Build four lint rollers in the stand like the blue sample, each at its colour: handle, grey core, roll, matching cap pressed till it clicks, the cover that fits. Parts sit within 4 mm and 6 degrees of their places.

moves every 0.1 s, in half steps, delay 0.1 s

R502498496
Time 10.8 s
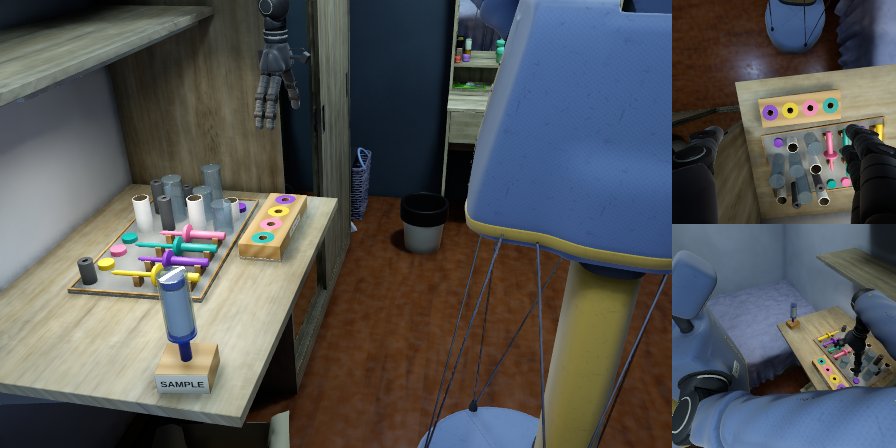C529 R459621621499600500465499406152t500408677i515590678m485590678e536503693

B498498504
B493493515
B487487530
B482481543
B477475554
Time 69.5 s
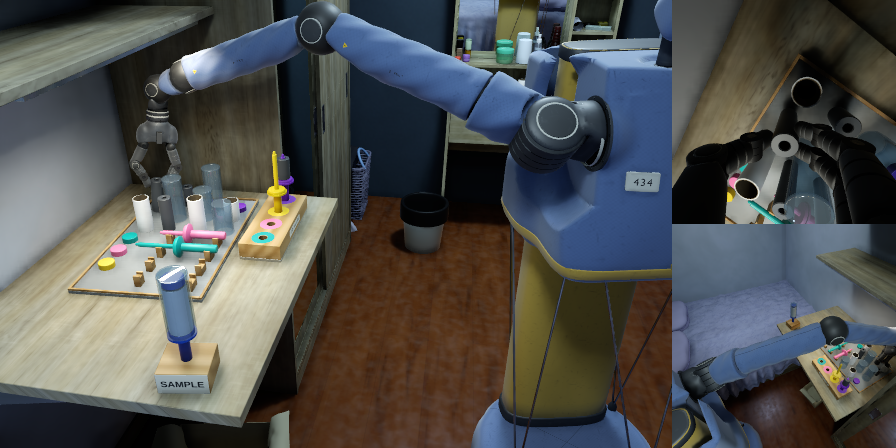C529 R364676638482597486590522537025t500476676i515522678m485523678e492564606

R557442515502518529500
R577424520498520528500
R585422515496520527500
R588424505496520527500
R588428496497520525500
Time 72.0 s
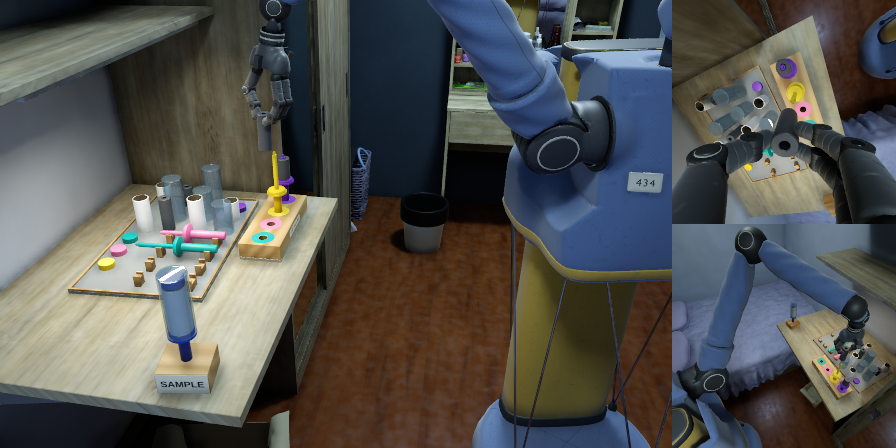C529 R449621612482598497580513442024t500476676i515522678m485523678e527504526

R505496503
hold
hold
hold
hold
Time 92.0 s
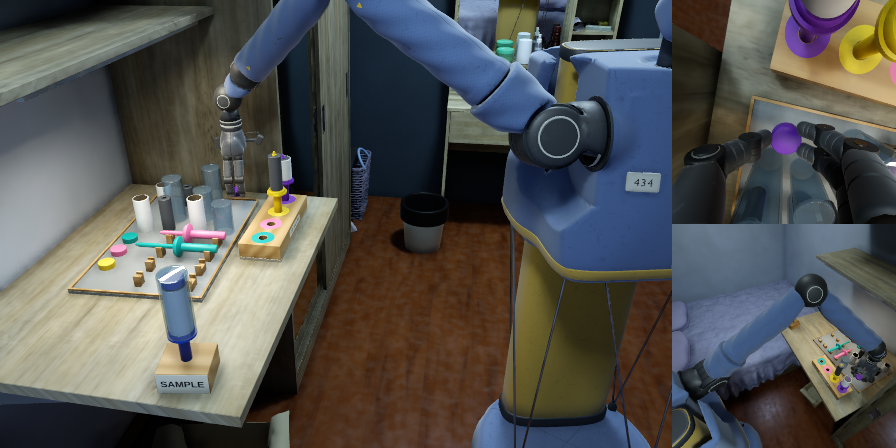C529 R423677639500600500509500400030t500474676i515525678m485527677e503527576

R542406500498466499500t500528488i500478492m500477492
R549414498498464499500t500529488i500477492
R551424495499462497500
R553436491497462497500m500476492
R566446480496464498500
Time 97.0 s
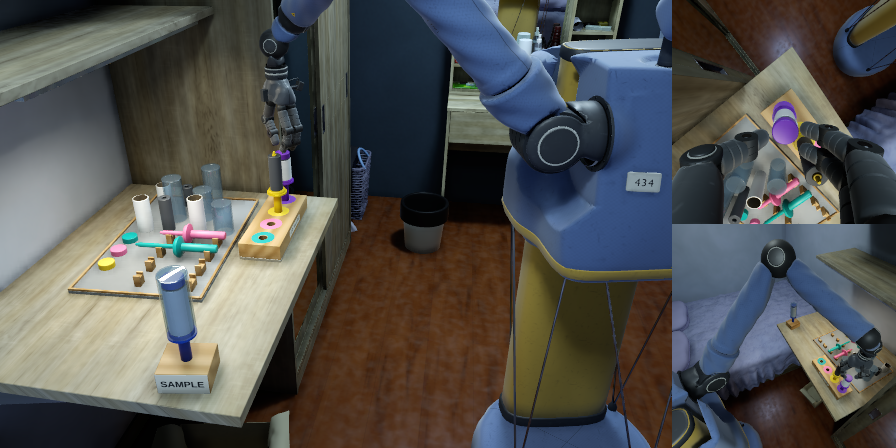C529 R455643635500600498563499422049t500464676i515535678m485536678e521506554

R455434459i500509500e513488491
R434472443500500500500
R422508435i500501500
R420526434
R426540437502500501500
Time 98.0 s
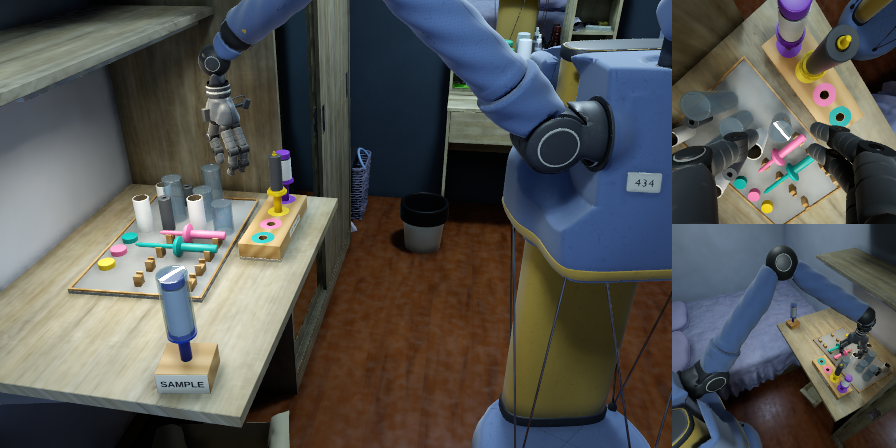C529 R422654608501600500563499422066t500455676i515543678m485543678e511515548

R477570487501500503500
R487544494
R496522498e476530500
R501510498
R500502500
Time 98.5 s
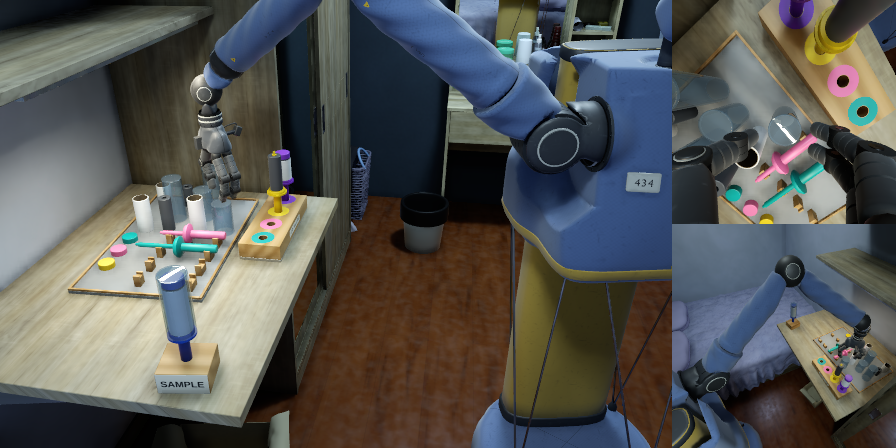C529 R417669605500600500563500422066t500455676i515543678m485543678e502526548

hold
hold
hold
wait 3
R503522499t500505500i500495500m500495500
R503544499
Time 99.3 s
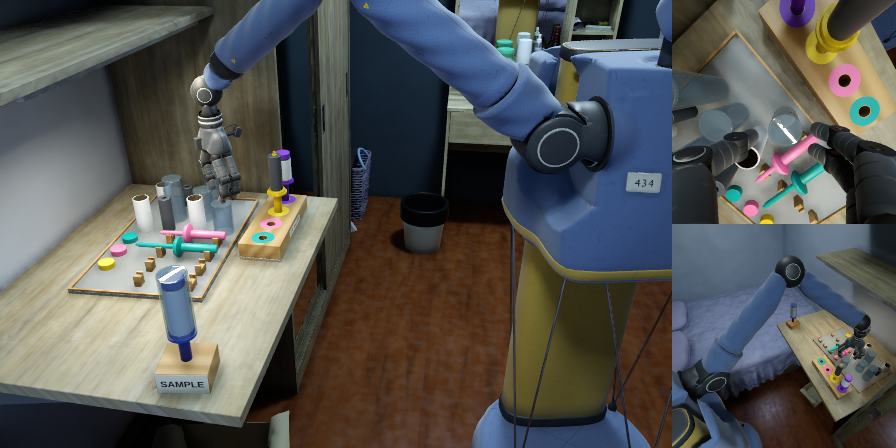C529 R416671606500600500563500422065t500456676i515543678m485543678e501527548

R501548498i500495500m500495500
R501534498t500505500i500495500m500495500
R503516499i500495500m500495500
Rt500504500i500495500m500495500
Rt500504500i500495500m500495500
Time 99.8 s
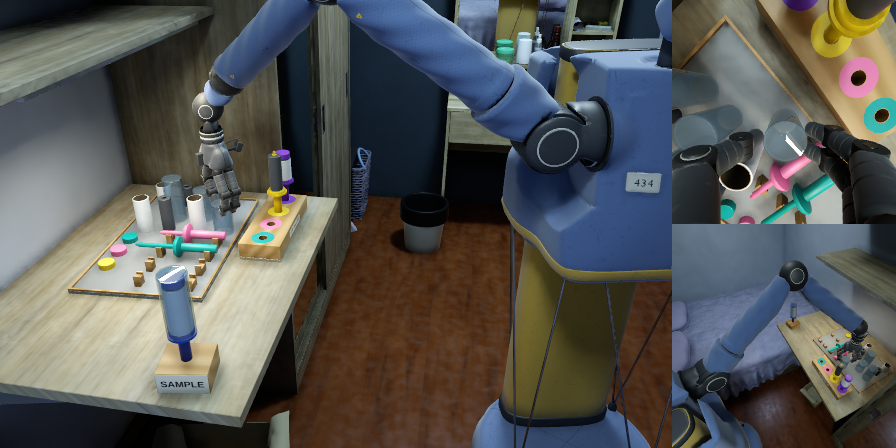C529 R416679605500600500563500422051t500463676i515536678m485536678e498531549

Rt500499500i500495500m500501500
Rt500501500i500499500m500499500
R504494502t500505499i500497499m500497499
R506476507500498500500m500496499
R511454514t500506499m500496499
R520430524500496500500i500496499e515480507
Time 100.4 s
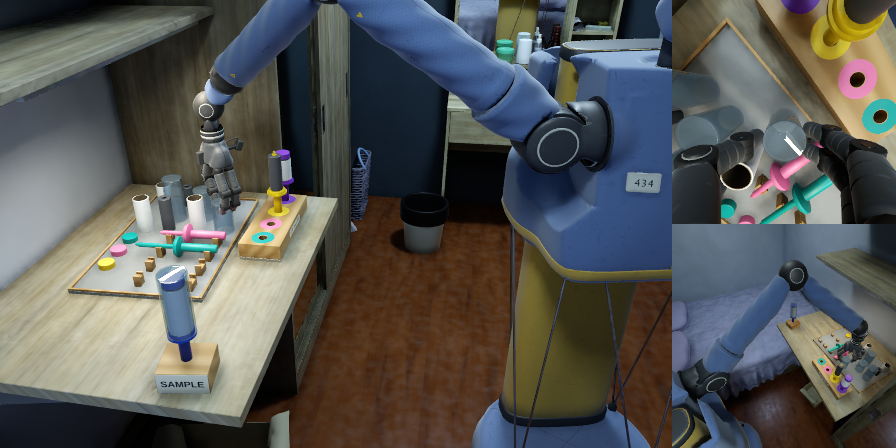C529 R417676607500600500564500423048t500463676i515534678m485534678e500528549

R527414537500492500500e520474509
R530408545500492500500e524470515
R534410546498492499500e526470521
R536412545499492497500
R540414543501490498500
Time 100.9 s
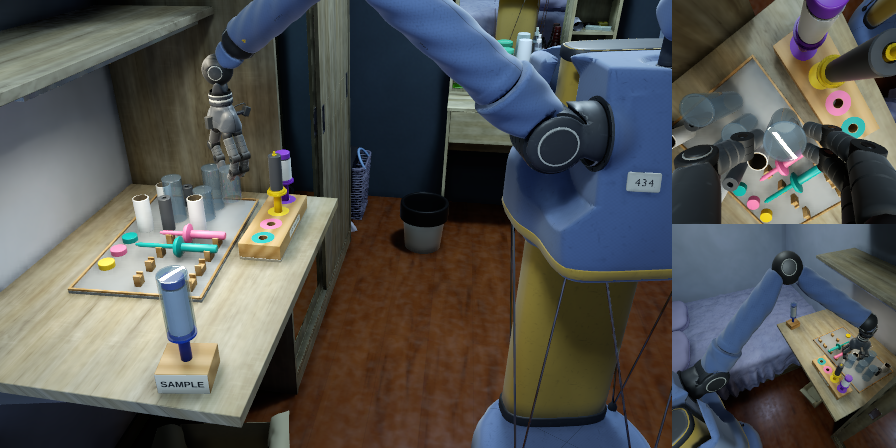C529 R424654617499600500569500427048t500464676i515534678m485534678e509517551

R545414541500490500500
R550416541500492500500
R556418537501494498500
R562426533501494498500e530474501
R569448523e524480491
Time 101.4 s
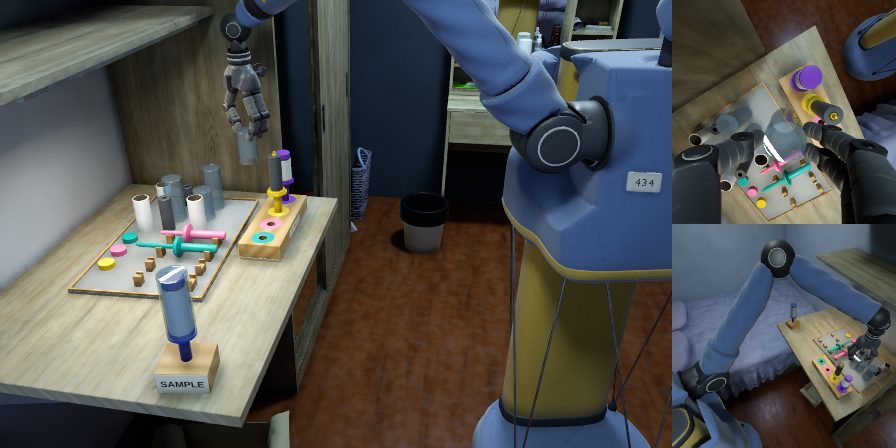C529 R437631628499600500574500433048t500464676i515534678m485534678e521506552

R571476513500496500500e515488483
R556500502
R539514496
R522514495
R512506497
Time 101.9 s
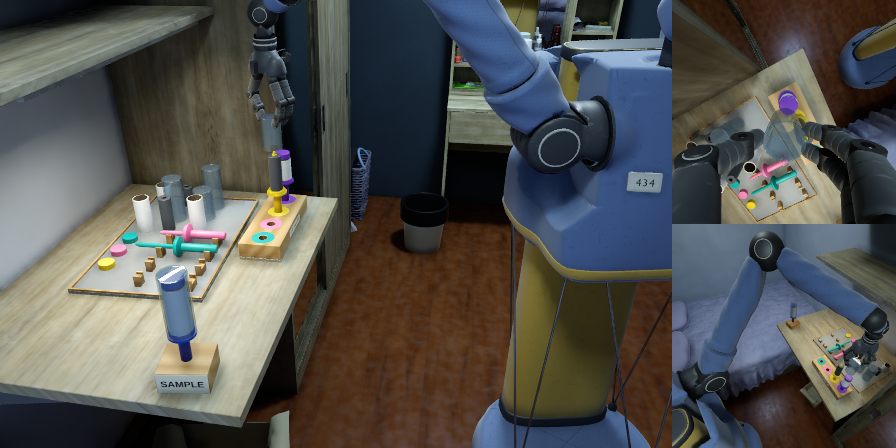C529 R451629631499600500576501435048t500464676i515534678m485534678e524503547

R508500497499500497500
hold
hold
hold
hold
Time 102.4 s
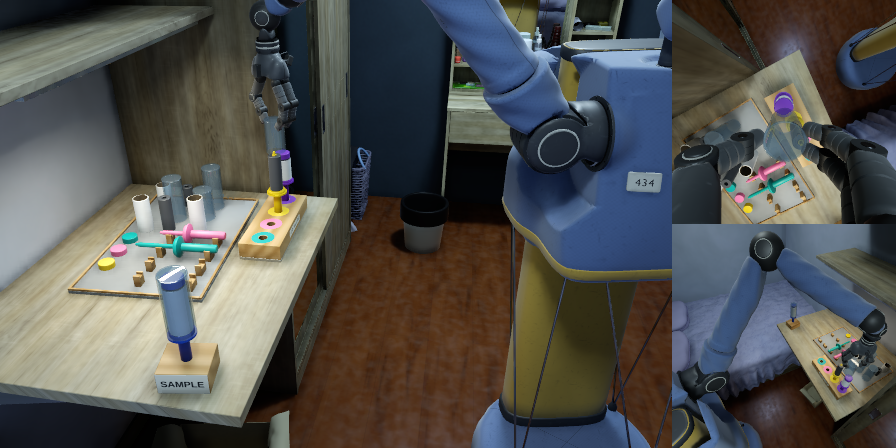C529 R453630630500600500576499435048t500464676i515534678m485534678e524503547

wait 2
R515502516
R523510531
R521524527
R511536514502500501500
R505548503e464530501
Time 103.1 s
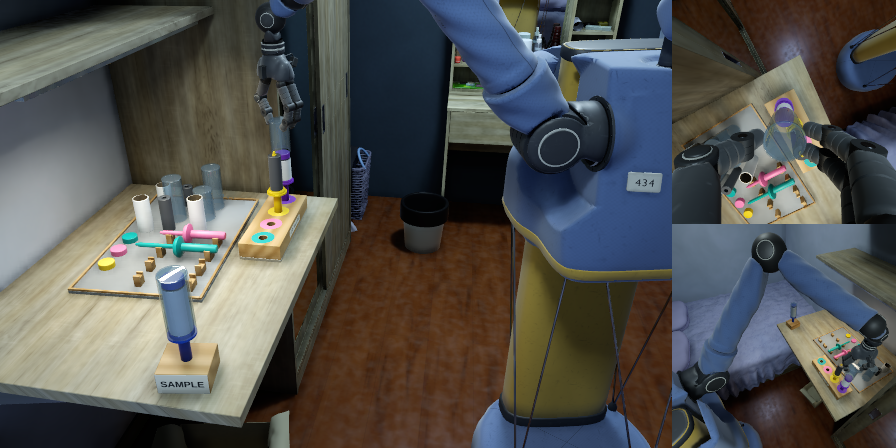C529 R456634635500600499576500435048t500464676i515534678m485534678e522505549

R503554499e462532502
R503562499e460536506
R504564500e461536508
R504550500e468530507
R503530499e477522507
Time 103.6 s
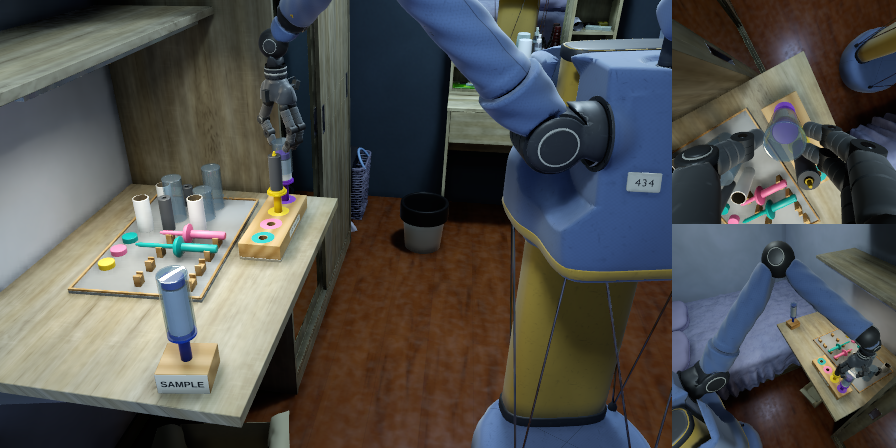C529 R456649635500600500576500435048t500464676i515534678m485534678e515511550

R503512497e485514504
Re490510502
hold
hold
Rt500504499i500497499m500497499
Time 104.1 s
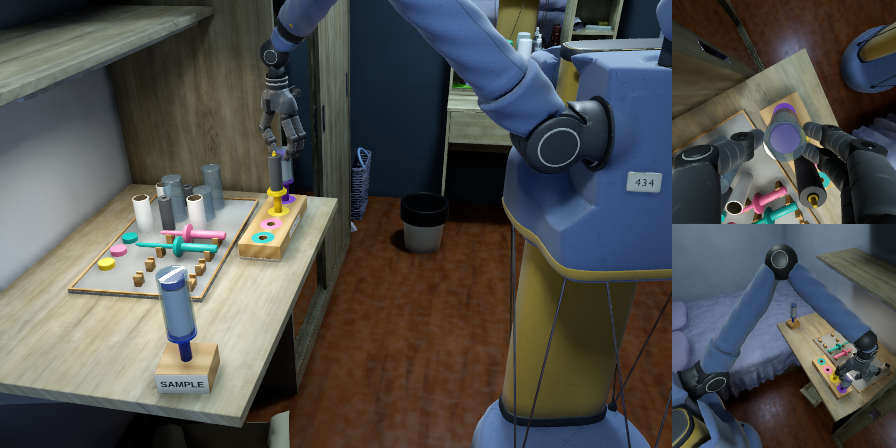C529 R456654635500600500576500435048t500464676i515534678m485534678e513513550

R503494499t500501500i500499500m500499500
R501476498t500499500i500501500m500501500
R497454497t500498500i500502500m500502500
R485432493t500497500i500504500m500504500
R470422488499500502500t500496500i500504500m500504500e521480507
R445442481498504504500t500497500i500504500e509492518
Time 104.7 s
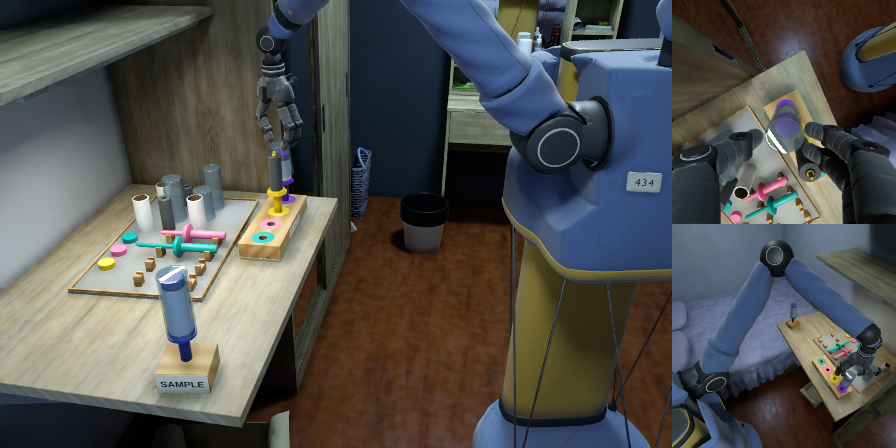C529 R452641634499600500576501435055t500460677i515537678m485538678e518508549

R423476476495508506500i500503500m500502500e495506531
R412506471495508506500e481518535
R412524471497506507500
R416534468497506507500
R422540464497508507500
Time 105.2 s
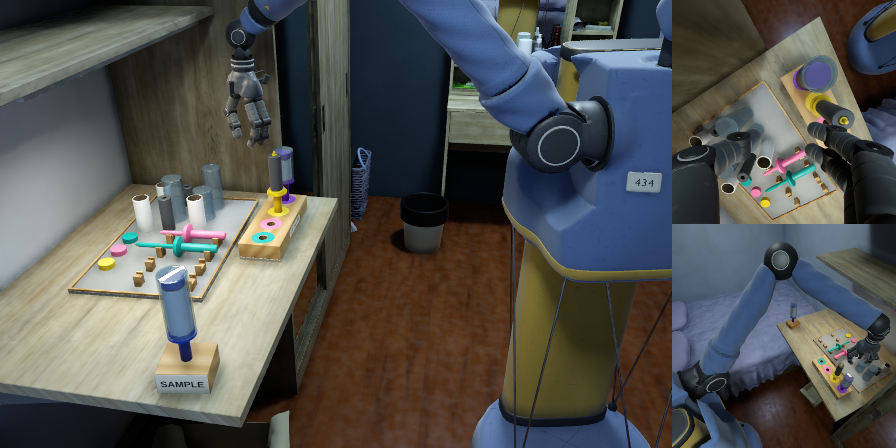C529 R429643626495600497571502430059t500459677i515540678m485540678e515511557

R426546464498508510500
R427550462498506510500e456546515
R432554462497506507500e452552513
R433558460497506507500
R438562463497506507500
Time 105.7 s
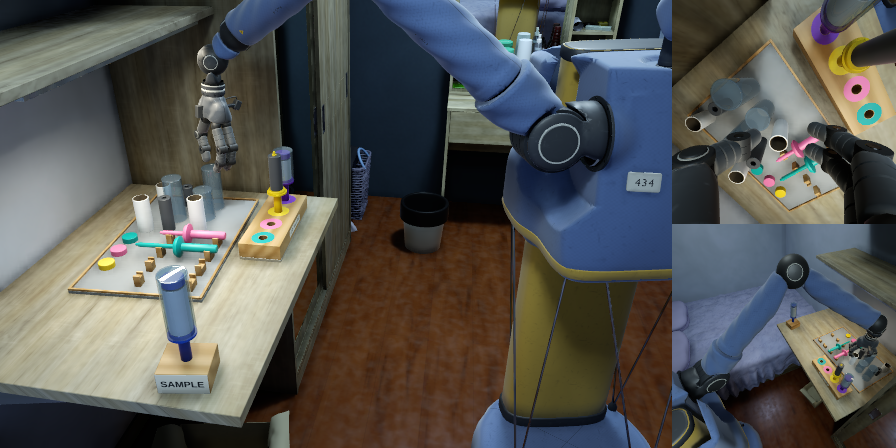C529 R408657616489599494566503425059t500459677i515540678m485540678e505522561

R446558464497506507500
R462544473498506508500
R478530481
R490514489
R496506494499500502500
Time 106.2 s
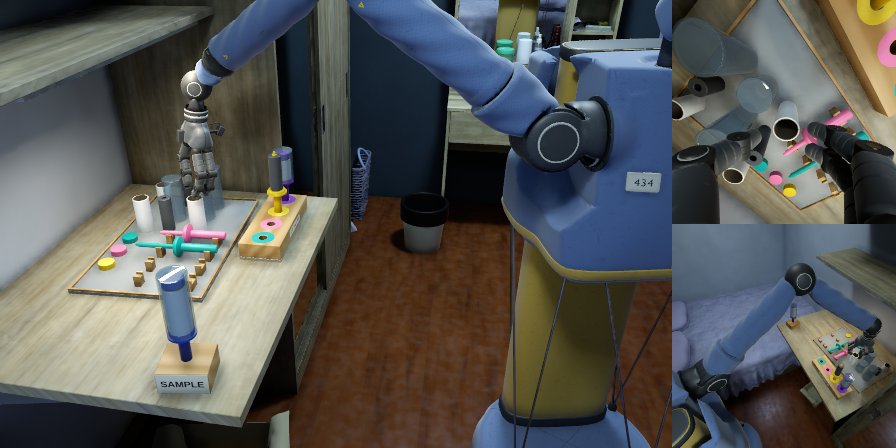C529 R398668610485599493563504423059t500459677i515540678m485540678e500528562

hold
hold
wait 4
Rt500505500i500495500m500495500
R503500499
R502520501t500505500i500495500
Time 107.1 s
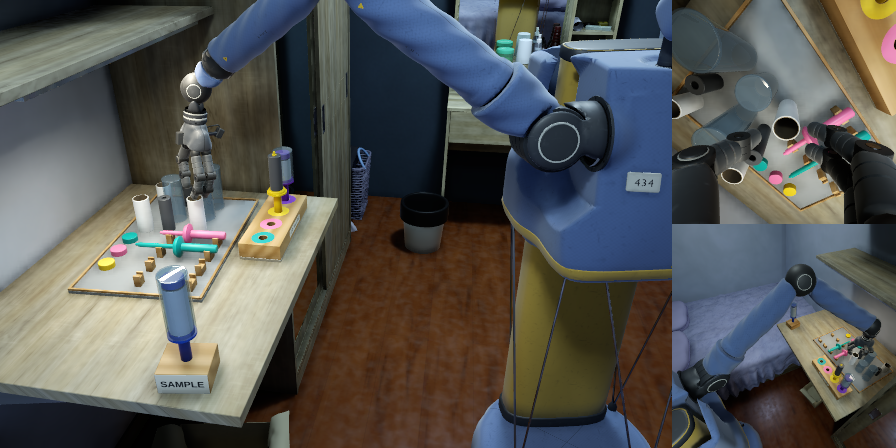C529 R398669610484599493563504423057t500459677i515539678m485539678e499529563

R502538501t500505500i500495500m500495500e474536503
R503540499t500505500i500495500m500495500e473536501
R504532500t500505500i500495500e479530502
R504516500t500505500i500495500m500495500e485524504
Rt500505500i500495500m500496500
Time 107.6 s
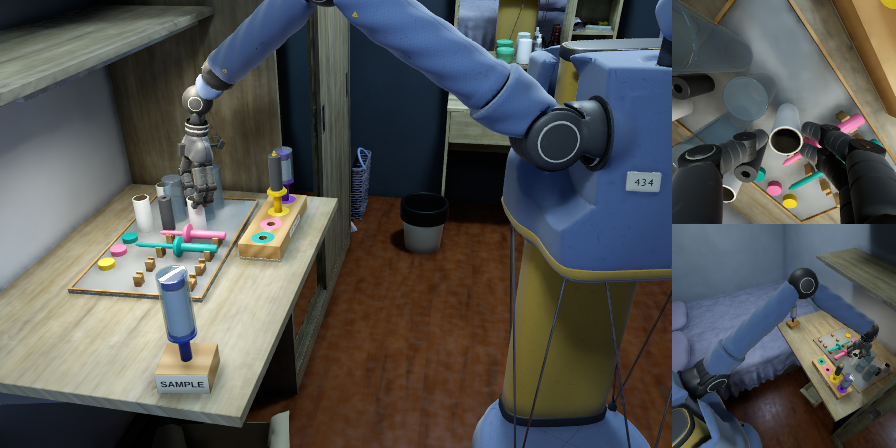C529 R398678610484599493563504423040t500468677i515531678m485531678e496534563

Rt500505500i500495500m500496500
Rt500501500i500499500m500499500
Rt500502499i500498499
R501494498
R505476498500496500500t500504499i500497499m500497499
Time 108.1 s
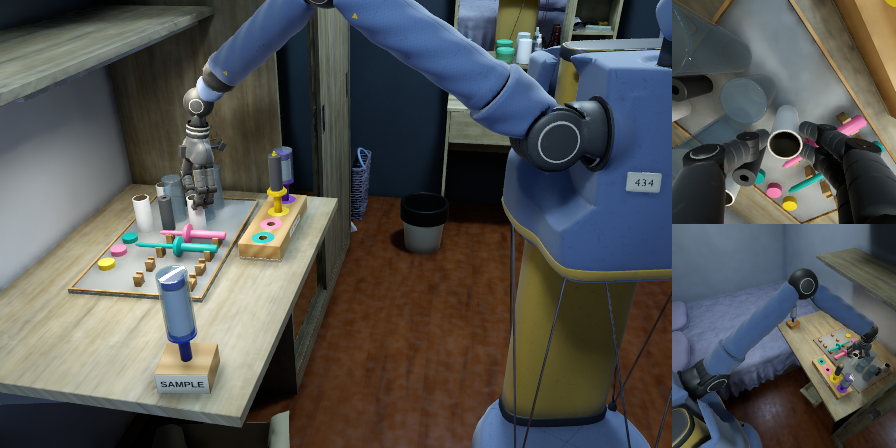C529 R398678610484598493563505423036t500470677i515529678m485529678e496534563

R511452496500490500500
R526424492500478500500
R542408486501468498500
R551402486501464498500e530460474
R553402489501464498500
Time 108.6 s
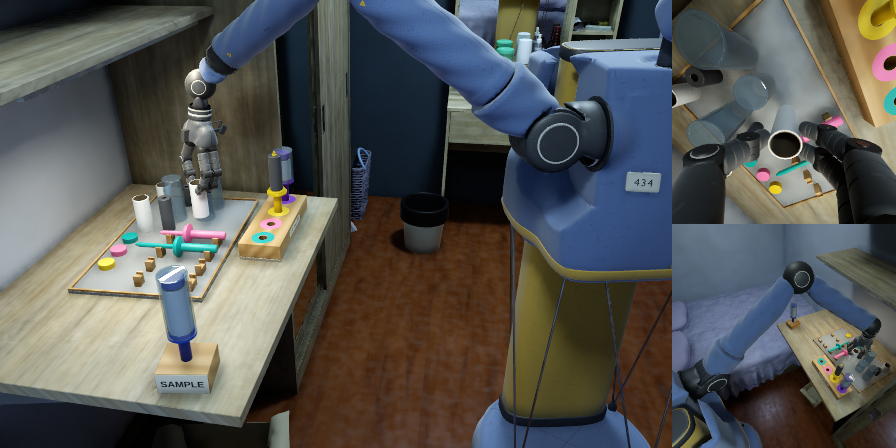C529 R403664608486599491574505433035t500471677i515528678m485528678e502525560

R557406496501464498500
R562410500499464497500
R565416503499462497500
R566420506499462497500e528474496
R568424510497462497500e527476499
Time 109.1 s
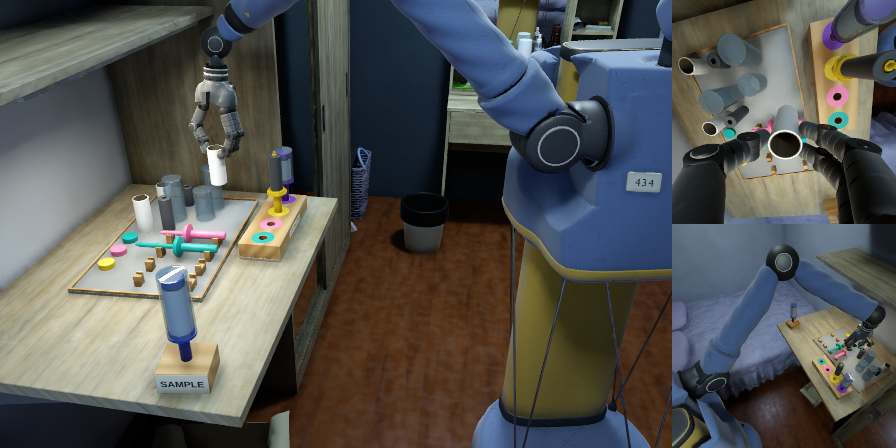C529 R418639607489599488593505462035t500471677i515528678m485528678e514512553

R571428513497462497500e529476504
R574434516496462498500e529476504
R576442517498464499500
R579460515498466499500
R580480508496470498500
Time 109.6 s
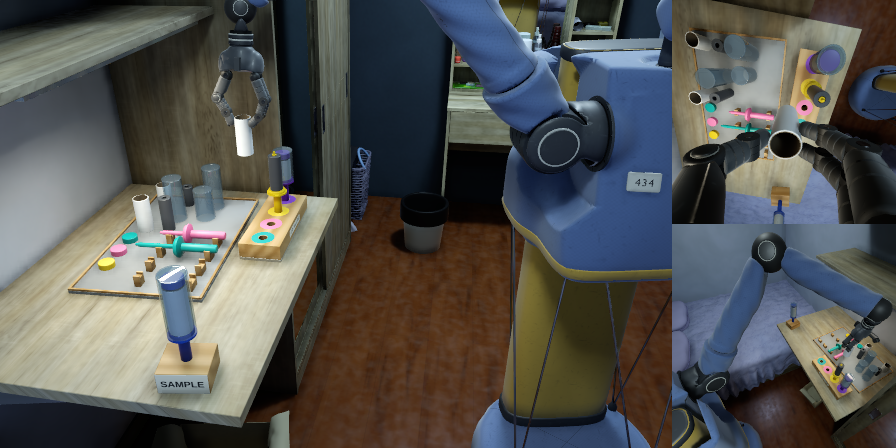C529 R437621611494599485600505497035t500471677i515528678m485528678e525503549

R566498504497478497500
R549508503499486497500
R529510500501492498500
R518504499
R509500500498498499500e486510502
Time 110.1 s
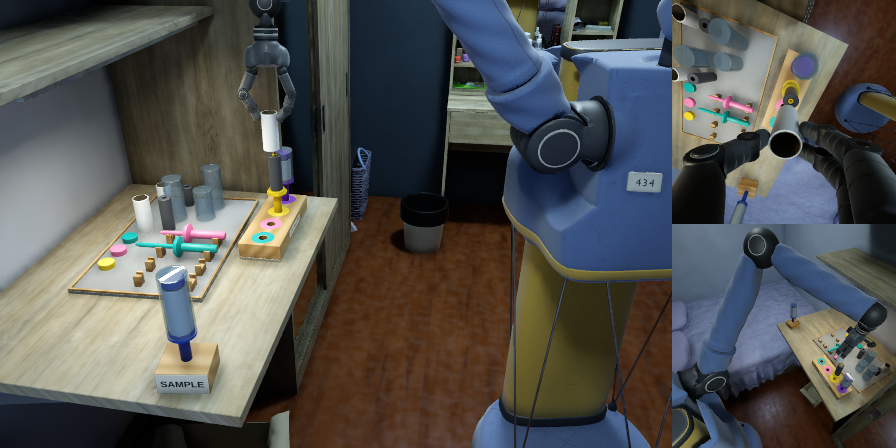C529 R452620612497598483599505515035t500471677i515528678m485528678e528501544

Re487510505
hold
hold
hold
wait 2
R501504512503500499500
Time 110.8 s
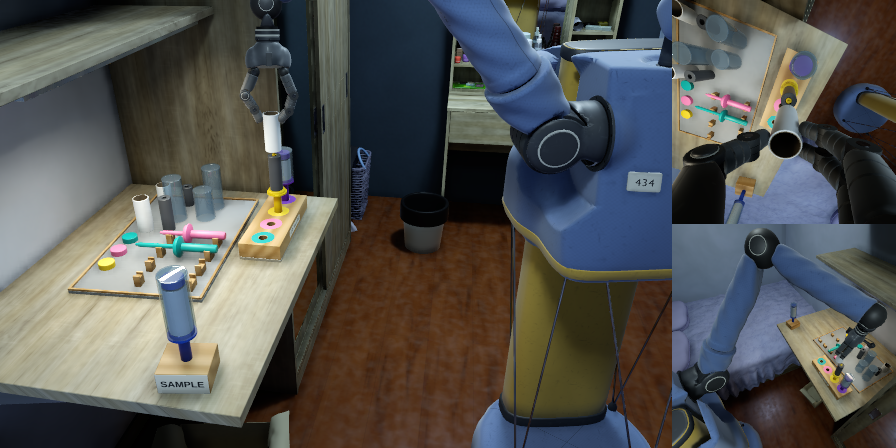C529 R453621612498598482599505516035t500471677i515528678m485528678e527501544

R500512524
R497518525
R499520522502500501500
R501520512
R504518502
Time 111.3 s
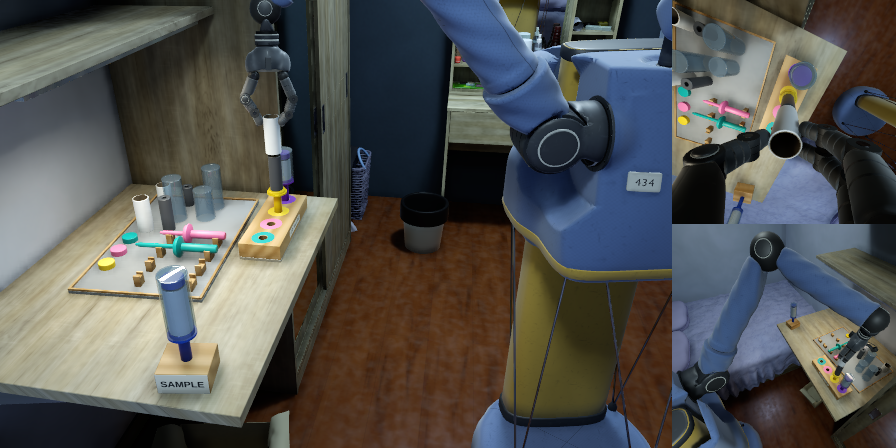C529 R452625617499599483599504516035t500471677i515528678m485528678e523504547

hold
R503500499
hold
hold
R503516499
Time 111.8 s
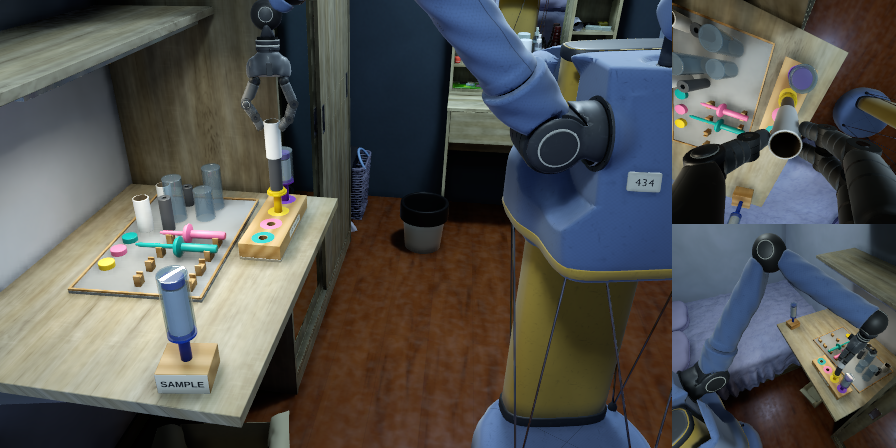C529 R453628617498599484599504516035t500471677i515528678m485528678e522505546

R503538499
R503562499
R503576499e451544502
R503572499e453544501
R503558499e462538502
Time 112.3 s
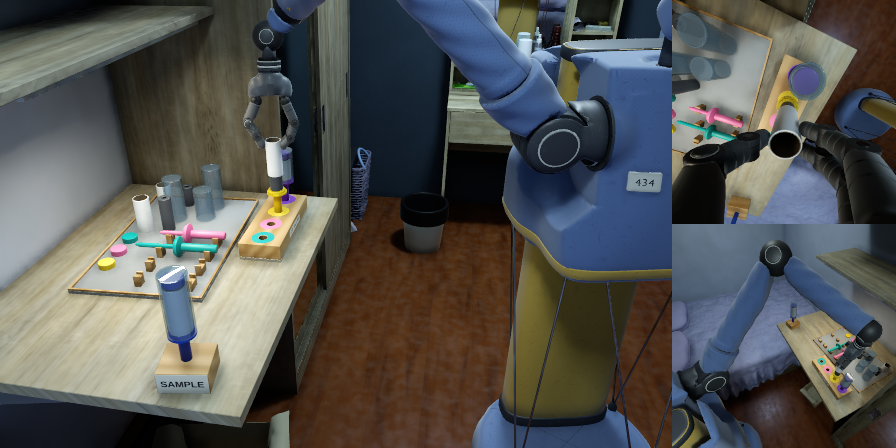C529 R452643617499599484599504516035t500471677i515528678m485528678e515511546

R504538500
R504522500
R503508499
hold
R503498499
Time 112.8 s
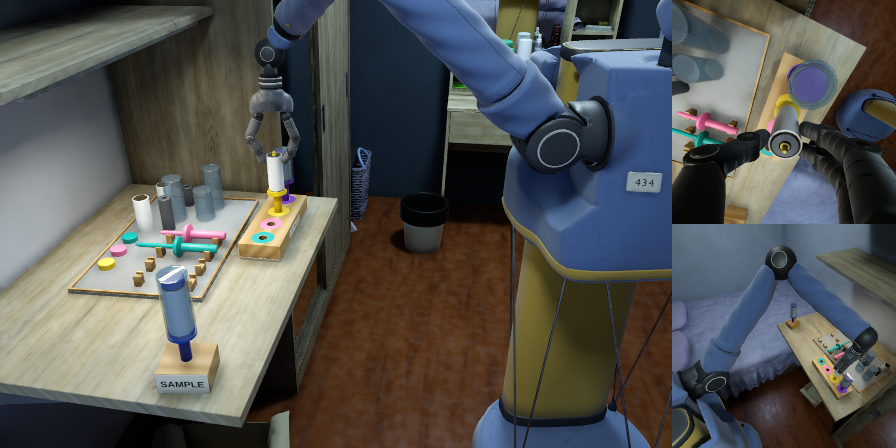C529 R453651617498599484599504516035t500471677i515528678m485528678e510516546

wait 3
Rt500501500i500499500m500499500
R503494499500498500500t500501500i500499500m500499500
R503482499500492500500t500498500i500502500m500502500
R501466498499484502500t500497500i500503500m500503500
R499448497499476502500t500496500i500505500m500505500
R497440497498470504500t500495500
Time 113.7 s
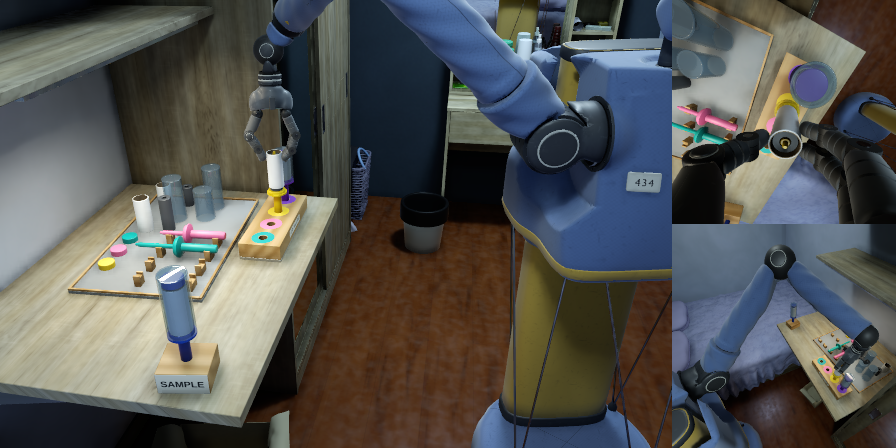C529 R452647617499599484597505524039t500469677i515530678m485530678e512514545

R493442492500466504500i500503500
R486450487500464504500
R479466479498464504500e492508498
R472482476498466504500
R460508466498466504500
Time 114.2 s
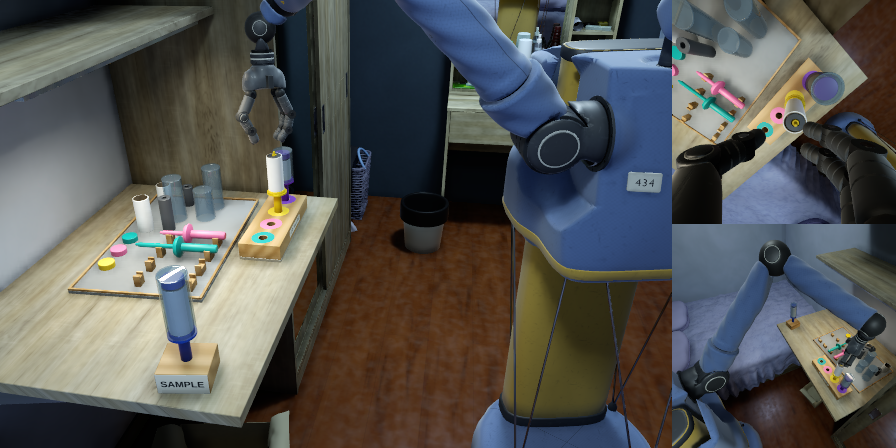C529 R449635614501599484585508551047t500464677i515534678m485534678e514512543

R449528457497466503500
R443544452497466503500
R440550453497466505500
R441554455497466505500
R445554461497466505500e449560496
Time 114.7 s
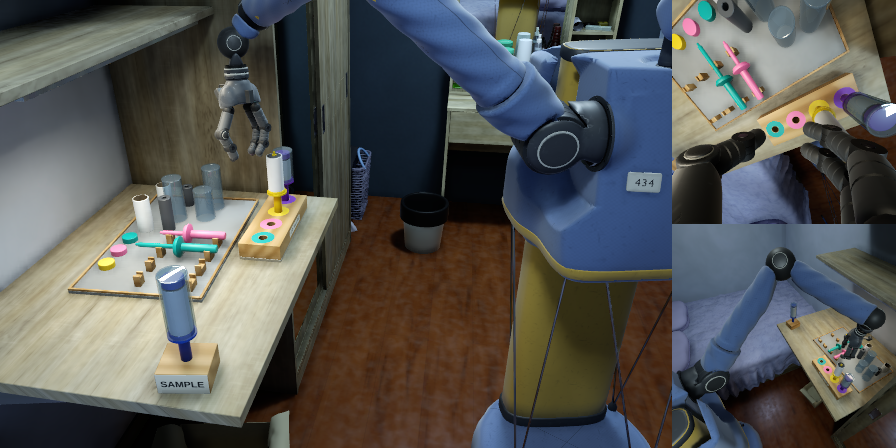C529 R433645602504598482561512578047t500464677i515534678m485534678e504523541

R443556465497468505500
R442562464497470505500
R440568468497470505500
R440572472497470505500
R445570481497468505500
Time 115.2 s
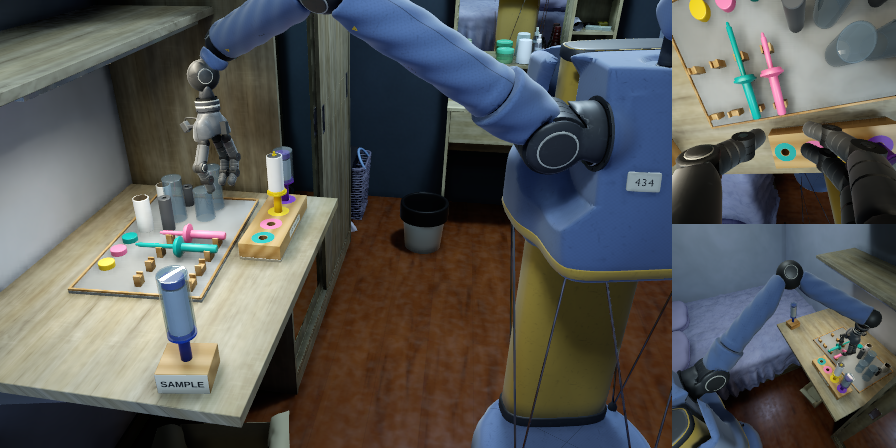C529 R416663592506598482534515593047t500464677i515534678m485534678e492539542

R453562487497470505500
R464540492497478505500
R476520495498486504500
R487506499501492503500
R494502499501496503500
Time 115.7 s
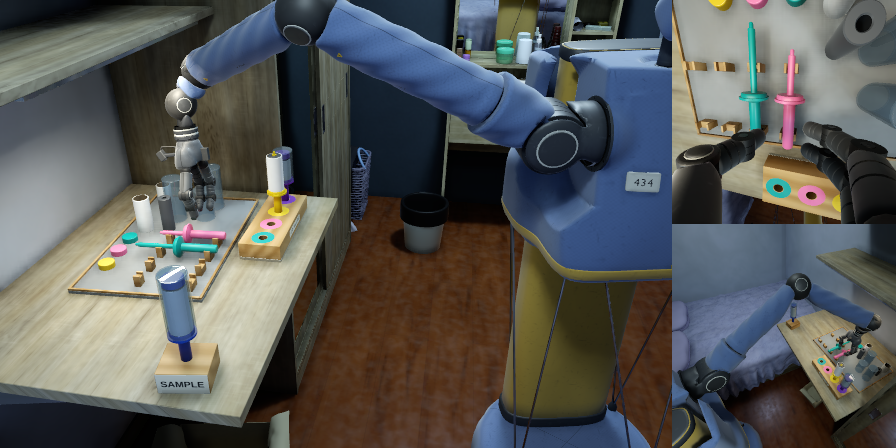C529 R405675589507598482513517598047t500464677i515534678m485534678e486549545

hold
hold
hold
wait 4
Rt500506500i500494500m500495500
R503502499
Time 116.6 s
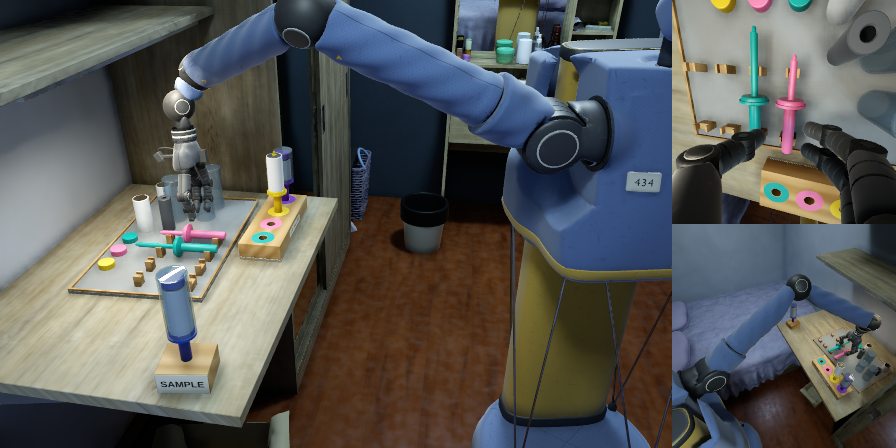C529 R404676589507598482512517598045t500465677i515533678m485533678e486550545

R501522498t500506500m500495500
R499544497t500506500i500494500m500495500e478544510
R499556497t500506500i500494500m500495500e475552506
R503556499t500506500m500495500e477548507
R504542500t500506500i500494500m500495500e481540507
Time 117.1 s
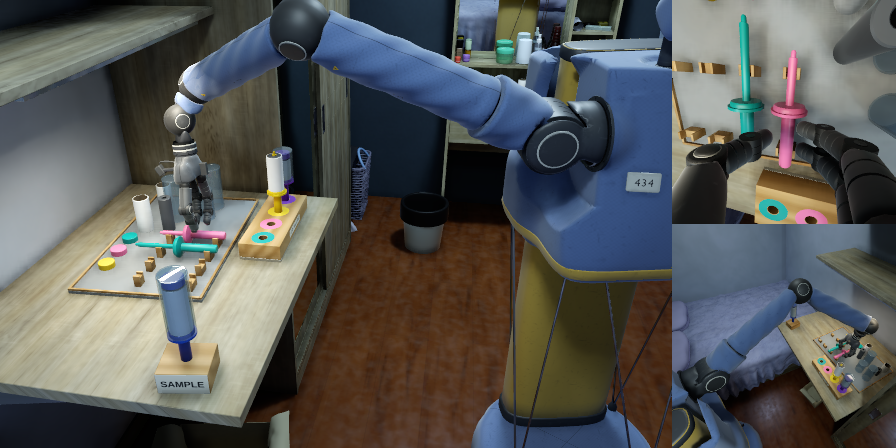C529 R403688589507598482512517598027t500475677i515524678m485525678e482557545

R504526500t500506500i500494500m500495500
R504510500t500506500i500494500m500495500
R503500499t500502500i500498500m500495500
Rt500500499i500500499m500495500
Rt500507497i500494497m500496498
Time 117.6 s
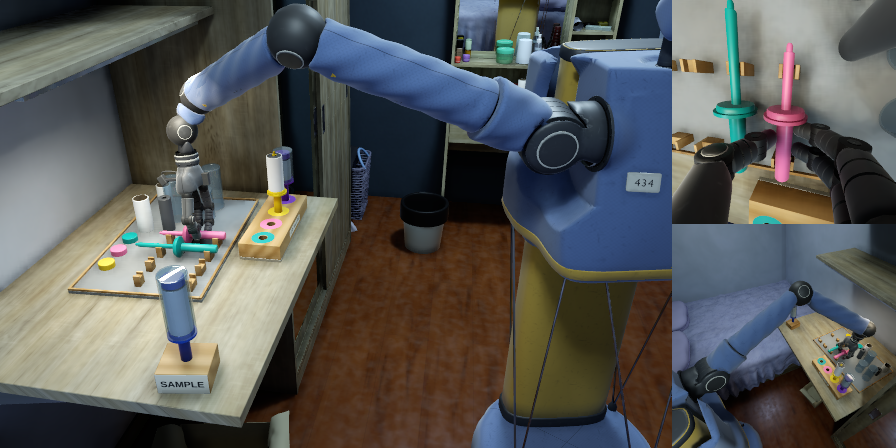C529 R404691589507598482512517598018t500479677i515520679m485520678e481559544

Rt500519492i500485494m500488495
R503494499t500530486i500477491m500481491
R511474501504504502500t500531484i500476490m500478490
R517452501511508505500t500530485
R524448500517512510500i500475490e528452440
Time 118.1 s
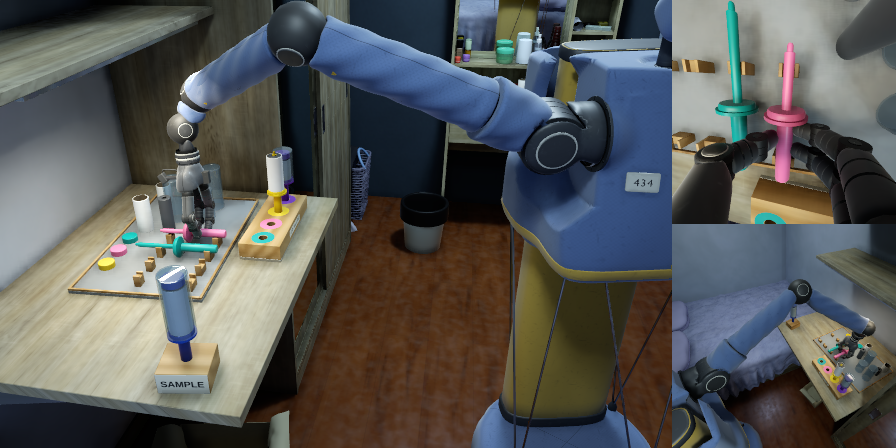C529 R405689589505599484514515598015t500482676i515519678m485519678e482557543

R532458497520516514500e535446433
R530470496524518515500e542442433
R525480498527518517500e541456426
R523482497527518519500
R525482498527520519500
